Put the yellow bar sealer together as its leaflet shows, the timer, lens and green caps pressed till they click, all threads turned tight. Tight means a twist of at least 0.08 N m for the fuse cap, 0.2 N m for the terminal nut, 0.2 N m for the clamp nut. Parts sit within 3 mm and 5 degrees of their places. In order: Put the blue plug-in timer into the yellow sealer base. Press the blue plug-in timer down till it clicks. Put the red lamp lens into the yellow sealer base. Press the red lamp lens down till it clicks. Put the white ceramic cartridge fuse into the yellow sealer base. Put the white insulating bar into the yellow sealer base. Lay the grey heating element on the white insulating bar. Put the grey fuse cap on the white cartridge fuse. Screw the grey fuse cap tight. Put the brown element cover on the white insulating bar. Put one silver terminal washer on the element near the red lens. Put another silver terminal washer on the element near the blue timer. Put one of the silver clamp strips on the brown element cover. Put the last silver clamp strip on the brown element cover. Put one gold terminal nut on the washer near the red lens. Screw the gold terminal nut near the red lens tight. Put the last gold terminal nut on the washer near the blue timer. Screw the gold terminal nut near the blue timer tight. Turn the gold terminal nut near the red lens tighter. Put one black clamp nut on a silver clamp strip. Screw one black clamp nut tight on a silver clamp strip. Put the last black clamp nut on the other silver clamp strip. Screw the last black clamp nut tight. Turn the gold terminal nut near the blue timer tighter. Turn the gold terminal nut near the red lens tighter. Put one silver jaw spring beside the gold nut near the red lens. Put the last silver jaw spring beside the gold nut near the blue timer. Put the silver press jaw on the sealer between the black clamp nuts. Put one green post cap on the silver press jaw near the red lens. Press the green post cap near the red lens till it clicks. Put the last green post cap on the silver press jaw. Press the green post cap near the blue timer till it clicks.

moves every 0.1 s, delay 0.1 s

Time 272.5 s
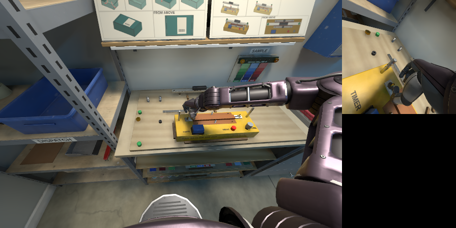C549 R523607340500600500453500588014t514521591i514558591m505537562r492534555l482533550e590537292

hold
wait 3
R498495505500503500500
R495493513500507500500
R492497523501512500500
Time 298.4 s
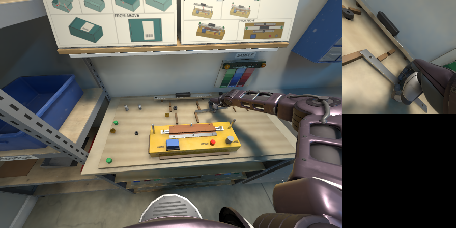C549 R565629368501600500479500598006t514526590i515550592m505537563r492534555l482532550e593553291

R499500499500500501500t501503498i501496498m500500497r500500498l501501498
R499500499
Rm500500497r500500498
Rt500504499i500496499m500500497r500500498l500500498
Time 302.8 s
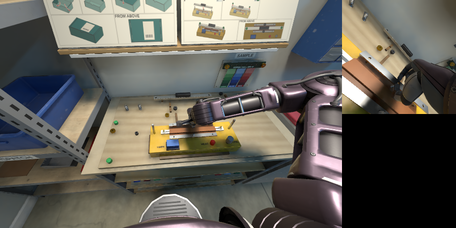C549 R525609329511599501493500600006t515526591i515550593m506538554r492535549l482534544e585540296

R499500499500500499500
hold
hold
hold
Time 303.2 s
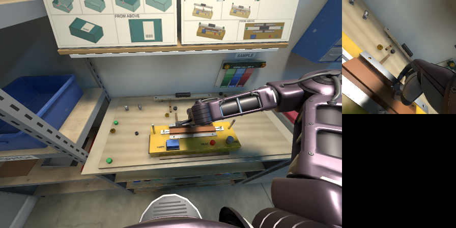C549 R526609329512599501493500600006t515526591i515550593m506538554r492535549l482534544e585540296

hold
hold
R499500500
R499502500
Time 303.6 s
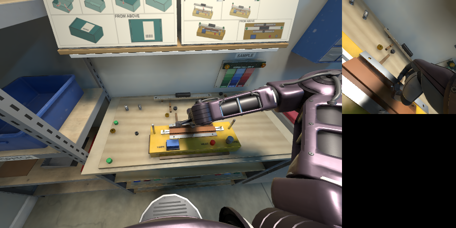C549 R526609329511599501493500600006t515526591i515550593m506538554r492535549l482534544e585540296

R499503499
R499503499
R500503499
R499503499
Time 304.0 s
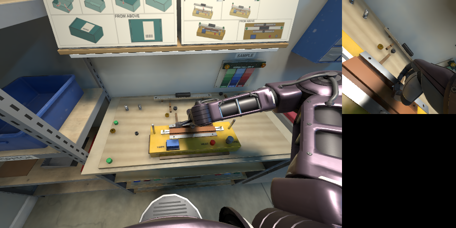C549 R526610329511599501492500600006t515526591i515550593m506538554r492535549l482534544e585541296

R499503499
R499502499
R499503499
R499503499
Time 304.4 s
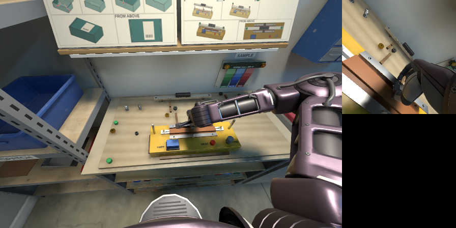C549 R526612329511599501493500600006t515526591i515550593m506538554r492535549l482534544e585542297

R499503499
R499502499
hold
hold
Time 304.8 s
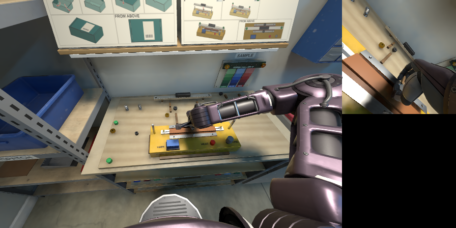C549 R526613329511599501493500600006t515526591i515550593m506538554r492535549l482534544e585542297

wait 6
Rt500504498i501496498
Rt500501499i500499499
Rt500499500i500501500
Rt500496500i499503500
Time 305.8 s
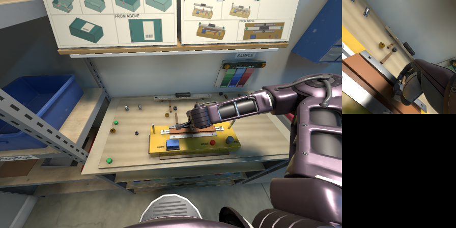C549 R526613329511599501493500600005t515526591i515550592m506538554r492535549l482534544e585542297

Ri499507500m500500502r500500501l500500501
Rt500498500m500499505l500500502
Rm500499506r500500502l500500503
hold
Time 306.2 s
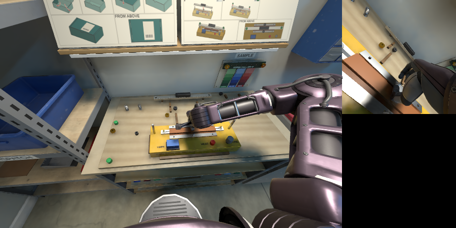C549 R526613329511599501493500600011t515523591i514556592m506537558r492535550l482534546e585542297

Rr500500502
R499497499i500499500m500500502l500500501
R499495499i500499499r500500502l500500501
R499491499m500500502l500500501
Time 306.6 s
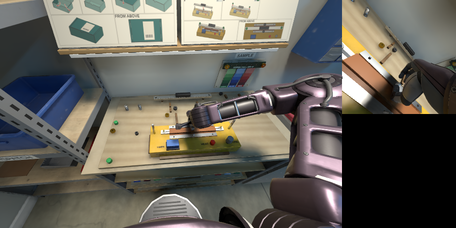C549 R526612329511599501493500600011t515523591i514556592m506537561r492535552l482534548e585542297

R499489499r500500502
R499485500l500500501e501485497
R499484500r500499503l501499502e498479497
R499488499e497483498
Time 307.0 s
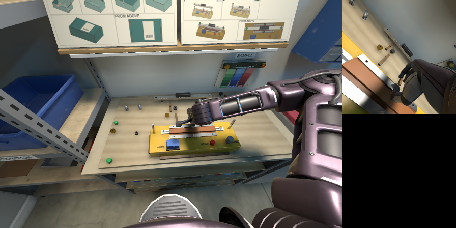C549 R526607329511599501493500600011t515523591i514556591m506537562r492535554l482534549e585537296

hold
hold
hold
hold
hold
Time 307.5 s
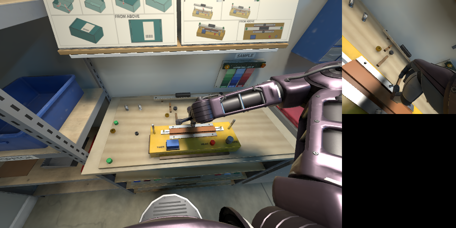C549 R526606329512599501493500600011t515523591i514556592m506537562r492534556l482533550e584535296

hold
Rt500499501i500501502
Rt500494507i499508509
Rt500482513i498520513
Rt500473512i499527510
Rt499474506i500524504
Rt498483501i500514500
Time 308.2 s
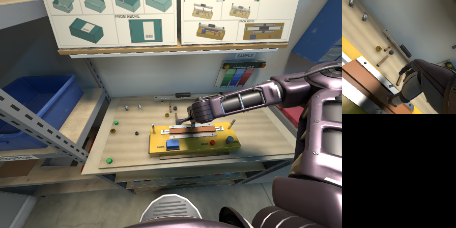C549 R526606329512599501493500600049t515498604i513583605m506537562r492534556l482533550e584535296

Rt498491499i500506499
hold
hold
R492496506500498500500t500515501i500488501
R484494514500495500500t500516501i500488501
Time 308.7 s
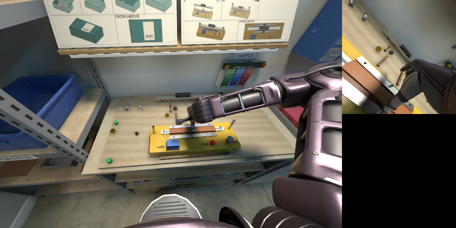C549 R525606330511599501492500600057t513492604i513586605m506537562r492534556l482533550e584535296

R473498525500492500500t500514501i500488501
R465506532500489500500t500510500i500488500
R461512536500488501500t500502500i500497500
R460515537500487502500t500507500i500493500m500500499r500500498l500500499e466510518
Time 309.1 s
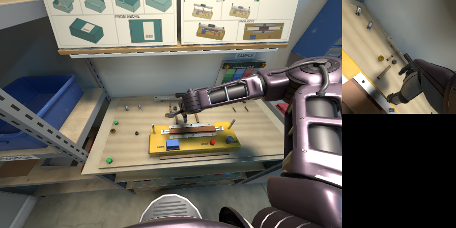C549 R513607341511599501479501598033t513508605i513571605m506537562r492534556l482533550e574536302

R461515536500487503500t500503500i500495500m500500501r499500500l500499500
R462514535500488503500i500495500
R468512529500490503500t500503500i500496500r500500501
R477509521500492503500t500500499i500499500
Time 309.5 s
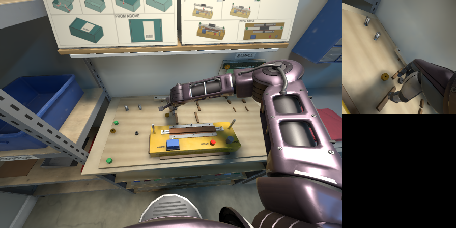C549 R499613355508600502464501593028t513511605i513566605m506537563r491534556l482532550e562541308

R488505511t500505499i500494499m500500498r500500499l500501499
R495501503500499502500t500502500i500499500m500500499r500500499l500501500
R499499500500500502500t500504500i500496500l500501499
R500499499499500503500t500500501i500502500m500500501r500500501l500500501
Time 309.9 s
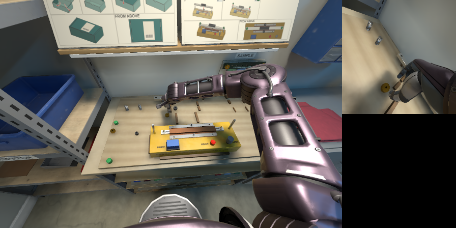C549 R496614358505600502460500592023t513515604i513563605m506537562r492534555l482533550e560543309

Rt500499500
R499500499499500502500i500502500
R499500499499500502500
R499499499499500502500
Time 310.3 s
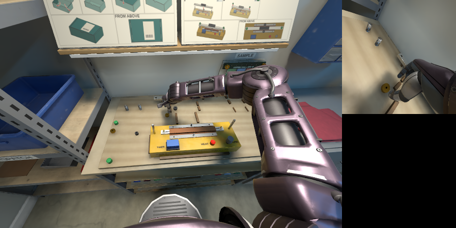C549 R496614358501600500460500592024t513514604i513564605m506537562r492534556l482533551e561543309

hold
R499499499500500501500
hold
hold
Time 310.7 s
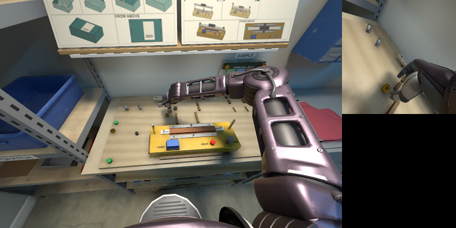C549 R496614358500600500460500592024t513514604i513564605m506537562r492534556l482533551e561544308

hold
R499507499
R499515498
R499522498e496512502
R499523498
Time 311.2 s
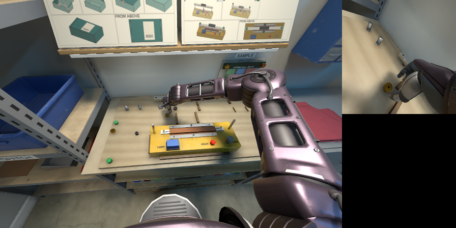C549 R496619358500600499460500592024t513514604i513564605m506537562r492534556l482533551e561547309

R498519498
R498514498
R499509499501500499500
R499507499
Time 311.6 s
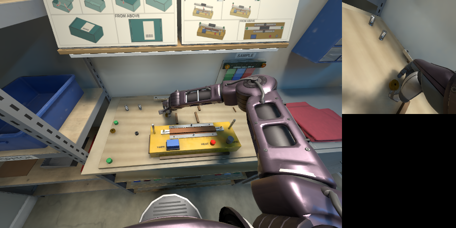C549 R496625358500600500460500592024t513514604i513564605m506537562r492534556l482533551e560551309

hold
R499501499
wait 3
Rt500505500i500495500
R499499499
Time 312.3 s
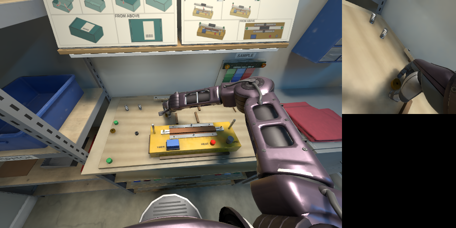C549 R496626358501600500460500592024t513514604i513564605m506537562r492534556l482533551e559552309

Rt500505500i500495500
Rt500504500i500495500
Rt500504500i500496500
Rt500504500i500495500
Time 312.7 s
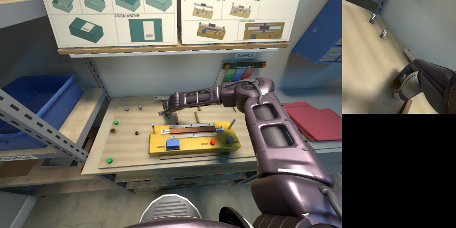C549 R496626358501600500460500592016t513519604i513558605m506537562r492534556l482533551e559552309

Rt500504500i500495500
Rt500499500i500495500
Rt500504499i501496499r500500499l501500499
Rt500509498i501493498m500500498r500500498l501500498
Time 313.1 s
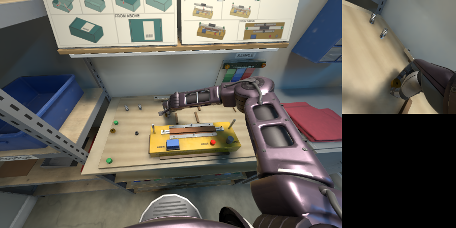C549 R496626358501600500460500592013t513520605i513555606m506537562r492534556l482533551e559552309

Rt501513497i502492497m500500497r500500497
Rt501511497i501492497l501500498
Rt501511497i501490497m500500497r500500498l501500498
R499497499m500500497r500500498
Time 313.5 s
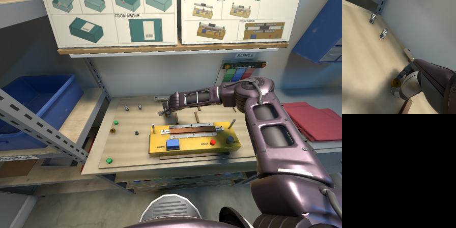C549 R496626358501600500460500592011t513523604i513555605m506537560r492534553l483533548e559552309

R499494499r500500498l500500498
R499490499
R499487498i502489497m500500497r500500498l500500498
R502481497500499500500
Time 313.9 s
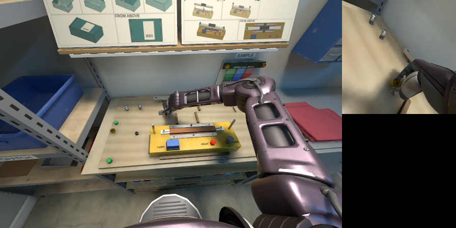C549 R496624358501600500460500592010t513523604i513555605m506537557r492534551l482533546e560550309

R506474495500497500500e511480496
R515471491500493500500m500500498r500501498l500501498e520475492
R527475485500489500500
R538481479500485500500
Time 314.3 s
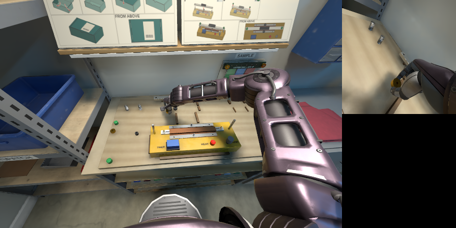C549 R500615355501600500455500589010t513523604i513555605m506537554r492534549l482533544e568542306

R545483476500483500500m500501499r500501499l500501499
R547485475500482500500
R547485475499481500500e550496465
R547485474499481500500e548503462
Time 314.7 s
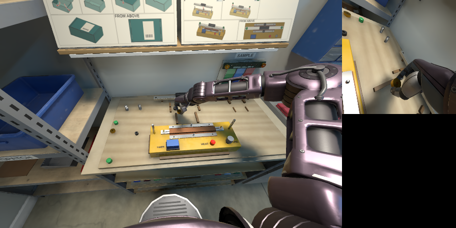C549 R517608347500600501436499577011t513523604i513555605m506538553r492535548l482535543e587537294

R547485474499481500500r499501499e546511459
R547485474500481500500
R548485474500481500500
R547485475500481499500
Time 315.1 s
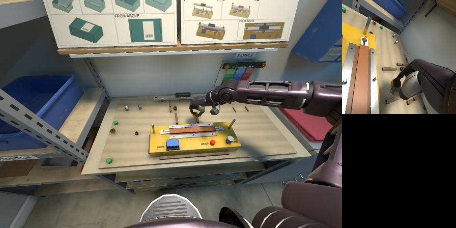C549 R536602337500600501419499558011t513523604i513555605m506538553r491536547l482535543e603541278

R547485475499481499500
R543489477499482500500
R537496480499485500500
R528505485499489500500
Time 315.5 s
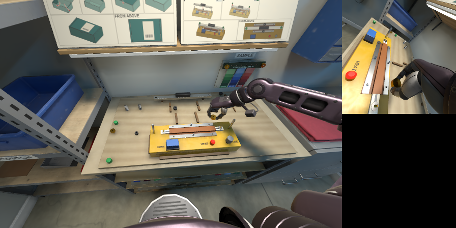C549 R554597327499600501407499537011t513523604i513555605m506538553r491536547l482535543e611546264

R517515491499493499500
R508516496500496499500
R502510498
hold
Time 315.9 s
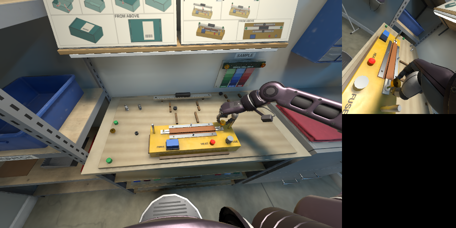C549 R560602324500600500404500528011t513523604i513555605m506538553r491536547l482535543e612548262

hold
R499499500
hold
hold
hold
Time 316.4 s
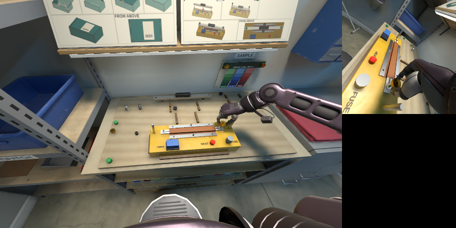C549 R560603324500600500404500528011t513523604i513555605m506538553r491536547l482535543e612548262

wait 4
R499500500
hold
hold
hold
R499501499
R499502499
R499504499
R499504499
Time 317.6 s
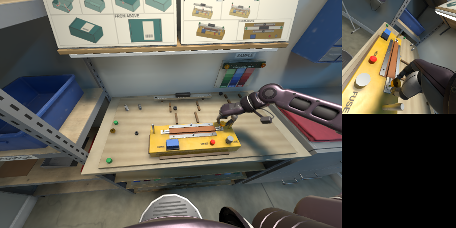C549 R560604324500600500404500528011t513523604i513555605m506538553r491536547l482535543e612548262

R499504499499500500500
R499503499
R499503499500500500500
R499503500
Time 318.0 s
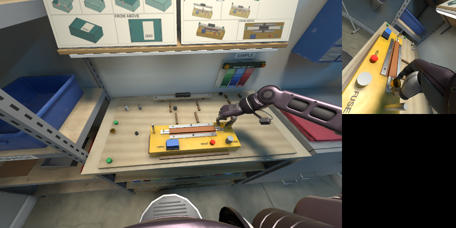C549 R560605324500600500404500528011t513523604i513555605m506538553r491536547l482535543e612549262

R499503500
R499503500
R499503499
R499503499
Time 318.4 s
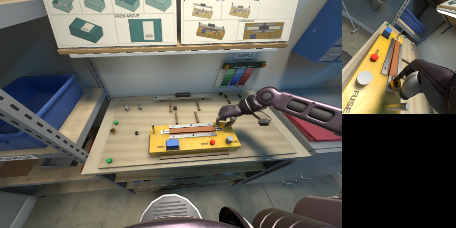C549 R560607324500600500404500528011t513523604i513555605m506538553r491536547l482535543e612549262

R499503499
R499503500
R499503500
R499502499
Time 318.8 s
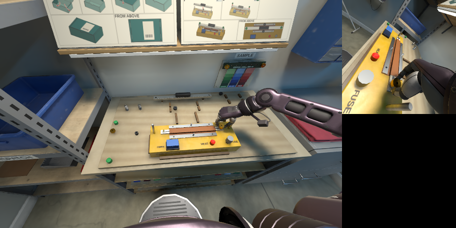C549 R560608324500600500404500528011t513523604i513555605m506538553r491536547l482535543e612549263

R499499499
hold
R499499500
hold
hold
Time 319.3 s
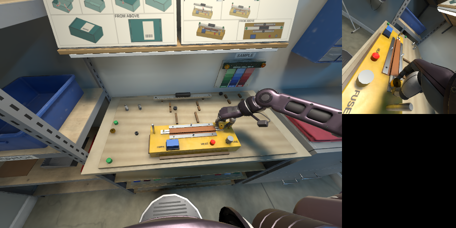C549 R560608324500600500404500528011t513523604i513555605m506538553r491536547l482535543e612549262

hold
Rt501506498i501494498m500500501r500500501l500500501
Rt500496500i500504500m500500502
Rt499495500i501505500r500499502l500499502
Rt494497500i506503500m500500502r500499502
Rt489501500i511499500m500500502l501499502
Rt486505500i513495500r500500502
